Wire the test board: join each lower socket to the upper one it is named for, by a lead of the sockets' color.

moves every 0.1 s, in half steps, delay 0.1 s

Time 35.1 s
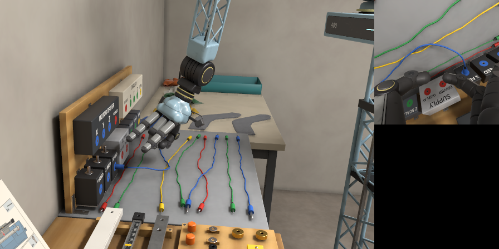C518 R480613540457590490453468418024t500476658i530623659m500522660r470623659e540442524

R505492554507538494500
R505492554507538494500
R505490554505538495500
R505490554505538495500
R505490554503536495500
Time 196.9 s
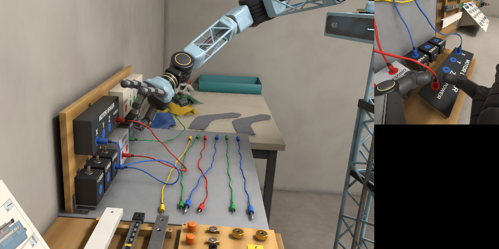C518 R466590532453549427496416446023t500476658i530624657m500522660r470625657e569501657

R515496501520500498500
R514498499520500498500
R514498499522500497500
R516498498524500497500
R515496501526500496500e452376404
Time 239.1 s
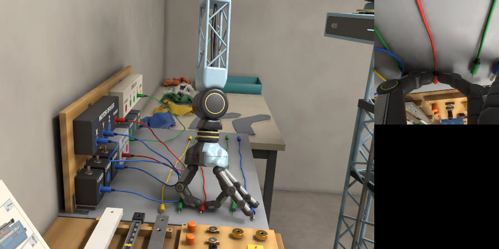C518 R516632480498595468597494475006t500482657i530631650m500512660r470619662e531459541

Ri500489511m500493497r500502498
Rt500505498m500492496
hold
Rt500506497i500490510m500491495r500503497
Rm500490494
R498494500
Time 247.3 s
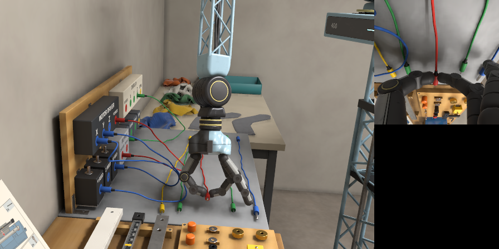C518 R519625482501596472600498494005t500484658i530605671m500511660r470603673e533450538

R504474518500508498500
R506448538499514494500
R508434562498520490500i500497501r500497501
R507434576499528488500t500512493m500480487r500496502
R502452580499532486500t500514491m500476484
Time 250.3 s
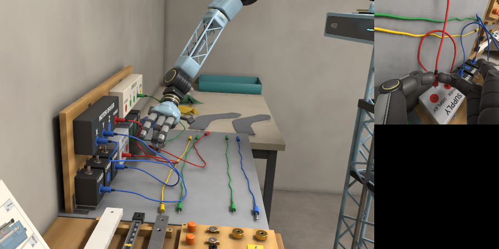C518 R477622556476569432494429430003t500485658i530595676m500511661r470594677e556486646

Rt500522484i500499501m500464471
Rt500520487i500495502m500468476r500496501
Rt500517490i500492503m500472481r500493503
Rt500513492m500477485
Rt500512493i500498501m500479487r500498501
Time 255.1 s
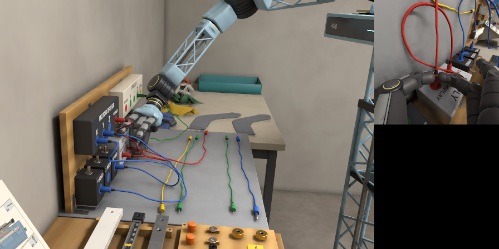C518 R462622557475560424492421440004t500484659i530594676m500511662r470596675e553497641

hold
hold
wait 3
Rt500516489i500501500m500473481r500500501
Rt500523483i500502499m500464470r500501500
R493496506t500525481i500501500m500461466r500499500
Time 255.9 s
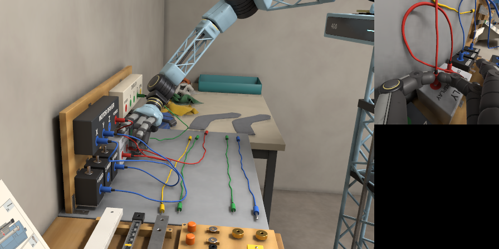C518 R462622557475560424492421440004t500484659i530595676m500511662r470597675e553497641

R489496507
R486496509t500526481i500499500r500498501
R484496510r500498501
hold
hold
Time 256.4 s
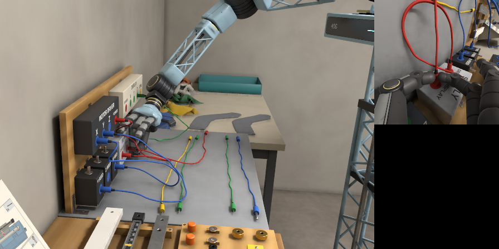C518 R461622557475560424492421440003t500485659i530595676m500511663r470597675e553497640

hold
R495498503
R500500500500500500500t500519486i500508497m500470475r500506497
Rt500504495i500519490m500491490r500516491
R502500500t500494499i500523486m500507497r500522487
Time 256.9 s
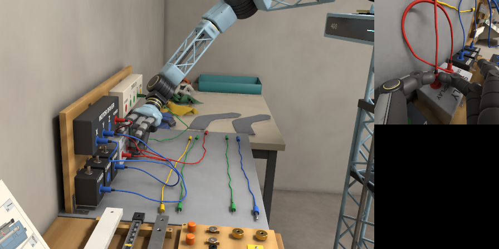C518 R461622557475560424492421440003t500485659i530599674m500511663r470600674e553497640

R512500499502502502500t500492500i500519487m500509498r500520486
R520500498507506505500t500492500i500514489m500510499r500517487
R518498496515510511500t500493499m500506500r500517485
R509500494520514518500t500497499m500502500r500515486
R503504493523516519500t500501500m500499501r500511489
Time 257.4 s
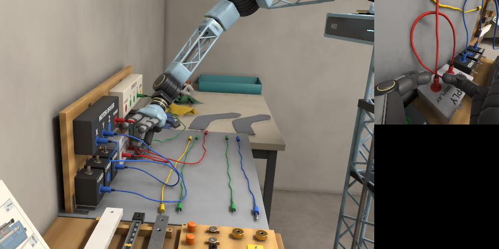C518 R464623556467564431492425434022t500476658i530624658m500521659r470623659e555495643

R503506493520516518500r500508491
R502500498513510513500
hold
R500500500
hold
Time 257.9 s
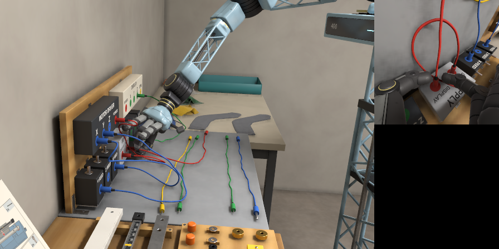C518 R464623555454568442494433426019t500478658i530625657m500520660r470627655e560496649

Rr500505494
Rr500504494
Rr500504495
R502500500r500504495
Rr500504494
Rr500505493
Rr500506491
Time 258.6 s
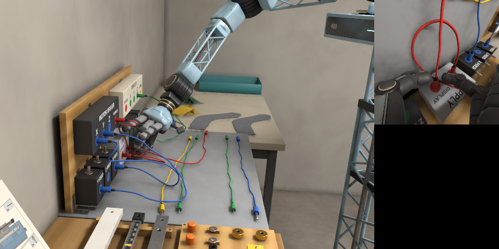C518 R464624555454568442494433426019t500478658i530625657m500520660r470627655e560497649

Rr500507490
R502500498t500503500m500496500r500500499
Rt500505500m500495500r500498502
R501500496m500495500r500498502
Rt500504500m500495500
Rt500504500m500495500
Rm500495500
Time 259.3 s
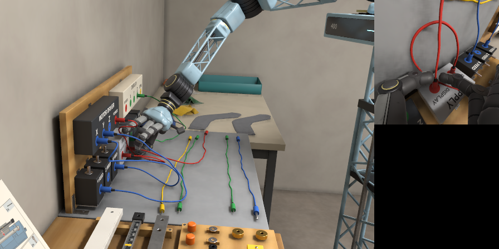C518 R464624555454568442494433426008t500483658i530625657m500514660r470623659e560497649

Rt500504500m500495500
Rt500499500m500498500
R498500500t500509494i500497503m500486491r500500499
R493500504t500518488i500493506m500473480r500497503
R489498505t500524483m500465470r500494505
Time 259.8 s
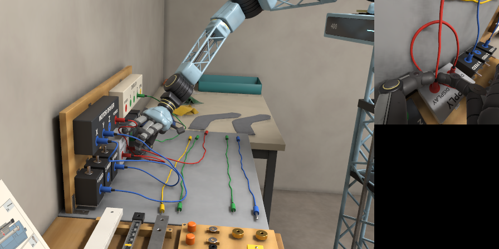C518 R464624555454568442494433426001t500485657i530624658m500509660r470621660e560497649

R484498504i500492506m500466472r500493506
R479498505i500492506m500466473r500492506
R474500504t500521486i500492506m500466474r500493505
R478500503i500492505r500495503
Ri500492505
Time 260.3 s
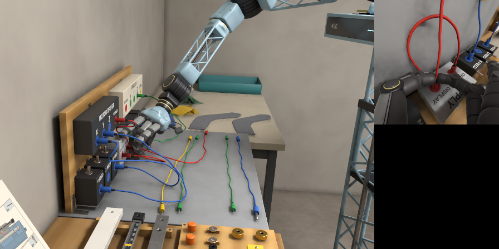C518 R462624555454568442494433426000t500487656i530611667m500509658r470608670e559497647

Ri500492505r500501499
Ri500492505
Ri500492504
R479498505
R477496505
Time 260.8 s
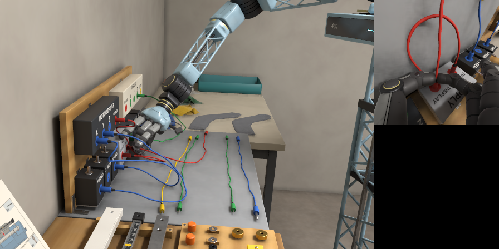C518 R462624555454567442494433426000t500487656i530599675m500509658r470604673e559498648

R477496507i500497501
hold
hold
R490498502t500520487m500467475r500503498
R504498499500500500500t500514492i500507497m500476484r500509494
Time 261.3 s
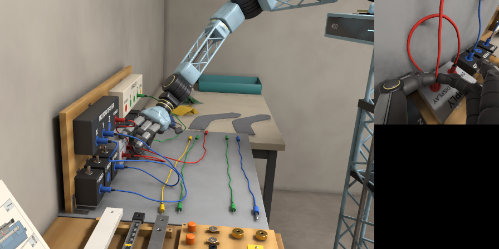C518 R462624555454567442494433426000t500487656i530595676m500509658r470603673e559498648

R503500497t500500499i500520489m500496496r500516488
R502500498t500490502i500522486m500511501
Rt500489501i500520486m500514501r500512491
Rt500488502i500513489m500514502r500508494
Rt500494501m500506501
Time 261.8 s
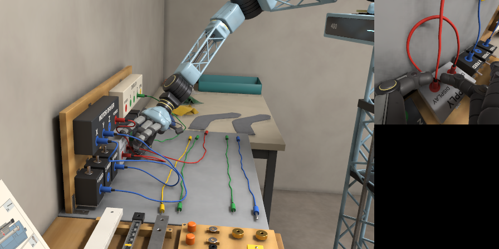C518 R463624555454567442494433426017t500479657i530619661m500519659r470615665e560498648

Rt500498500r500505496
Ri500502499m500499500r500505495
Rt500501500r500505495
Rr500505496
R502500500r500503497
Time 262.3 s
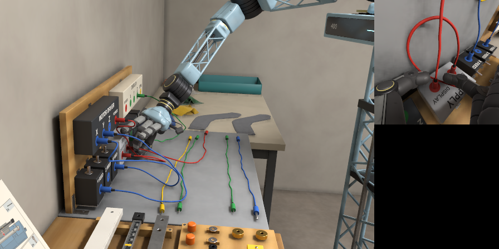C518 R463624555454567442494433426024t500475657i530626656m500523660r470620661e560498648

R504498499r500505496
R515492505
R529482512502500500500
R542476515512500499500
R550474511522500499500
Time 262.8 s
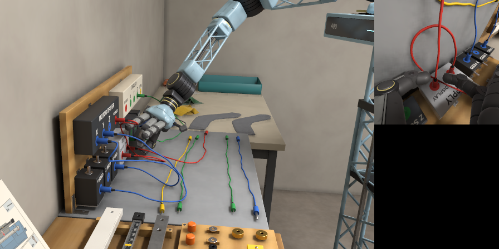C518 R467622556454568443494434425024t500476658i530625657m500522660r470624657e562496651

R552476505532500497500r500501499
R554478502536500496500e454386449
R562474504538502496500e453378435
R574470512538504494500e460380433
R587464521533508493500e475388442
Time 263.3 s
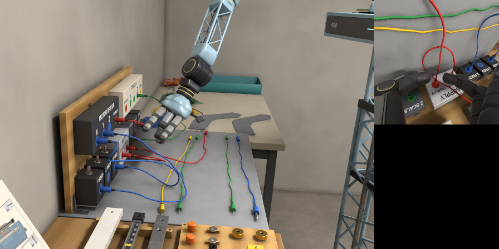C518 R482615559455582466492458410024t500476658i530625657m500522660r470625657e555470644

R593460528526514490500e487400454
R592462537522520489500e499416469
R583466543518526490500e503432475
R566474549514532491500e504448481
R550482550512534491500e503462485
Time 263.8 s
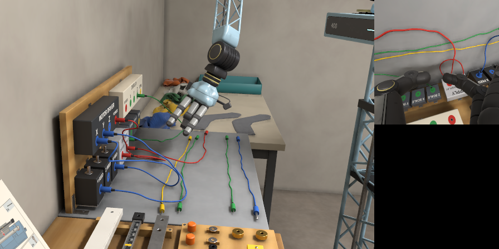C518 R505606569458590491473478406024t500476658i530625657m500522660r470625656e553448636

R536488549508536492500
R526492550506538492500
R517496549505538495500
R513498548505538495500e505492503
R509498549503538495500e505496505
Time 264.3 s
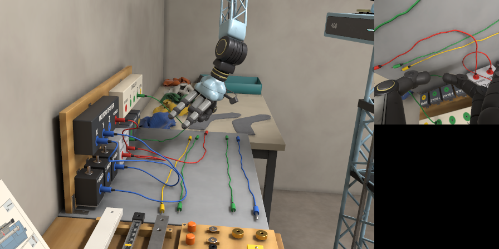C518 R513603583463592509442485420024t500476658i530625657m500522660r470625656e555441635

R507498548503538495500e505494505
R507500548501538496500e505496505
R507502548501538496500e505498505
R507502550501538496500e508498510
R507502550501538494500e508500510
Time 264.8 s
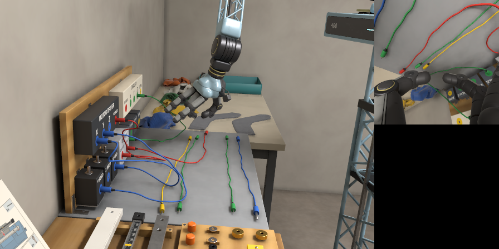C518 R515603596472594522417489445024t500476658i530625657m500522660r470625656e557440637

R507504550501538494500e509500512
R507506550501538496500
R508510552499538496500
R510512553499536494500
R510516555499536494500e514516524
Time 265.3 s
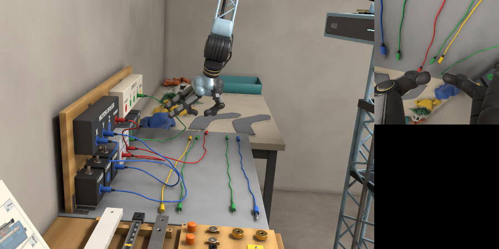C518 R517605610486595529403492477024t500476658i530625657m500522660r470625656e560441641

R510522555499538494500e515524529
R514534560497538495500
R514544562497536495500
R516548562497534495500
R514544554497530497500
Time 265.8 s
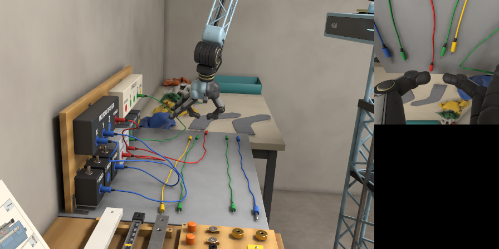C518 R521614626501596529401498511024t500476658i530625657m500522660r470625656e563448648

R507526533498518498500e513528522
R503508512
hold
hold
hold
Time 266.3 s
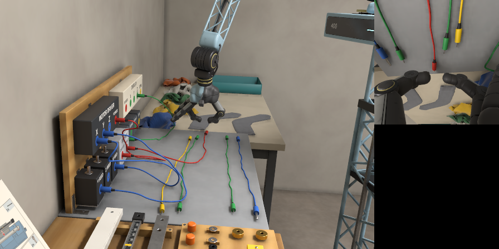C518 R523618631505596527403499522024t500476658i530625657m500522660r470625656e566454652

hold
R503524505500504500500
R507548513500510500500
R507558513500510500500
R504550509500506500500e495548505
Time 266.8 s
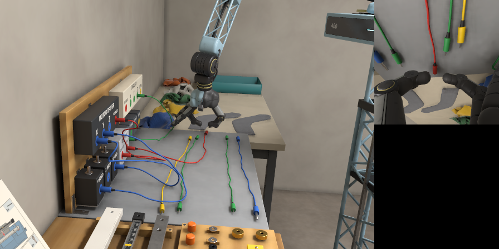C518 R524625633507596527404499527024t500476658i530625657m500522660r470625656e565458653

R503540503500504500500e497540505
R500530502e496528501
R500518500e498516500
Ri500502498
hold
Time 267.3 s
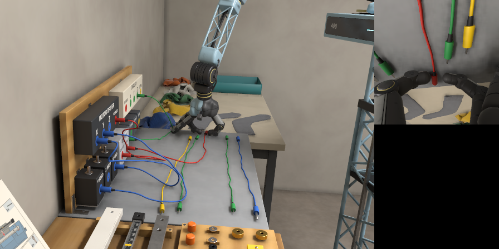C518 R524633634507596526404499529023t500476657i530627655m500522660r470625656e564467654

Ri500501499
R500502500t500501500i500498502m500499500
R500506502t500504500m500495500
R503510503
hold
Rt500503501m500496501
R500508502502500498500m500496501
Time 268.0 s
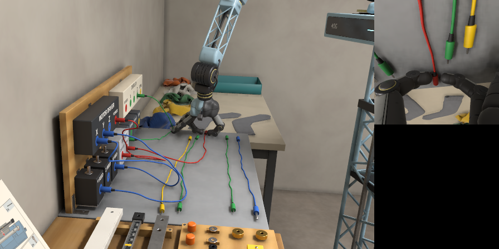C518 R524633634506596526404498529016t500479657i530627655m500518659r470625656e564467654

Rm500496501
Rt500503501m500496501
Rm500496501
Rt500502500i500497503m500495498r500499501
R502506502t500511494i500494505m500480488r500494505
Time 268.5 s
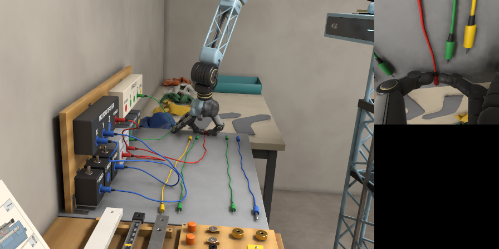C518 R524633634506596527404498529008t500482657i530627655m500513660r470625656e564467654

R502492498t500520488i500491508m500469477r500493506
R499472496t500522486m500466473r500493506
R499460494t500522486r500492506
R499458494t500520488i500492506m500468476r500492506
R501474494t500517490i500492506m500472480r500492506
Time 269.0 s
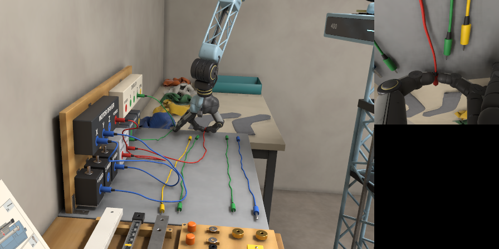C518 R524629634507596527404498529005t500484657i530619662m500512660r470617663e564462653

Rt500515492i500492506m500476484r500492505
Rt500511494i500492505m500480488r500492505
Ri500492505r500492505
R500500500i500493504r500492505
Ri500493504
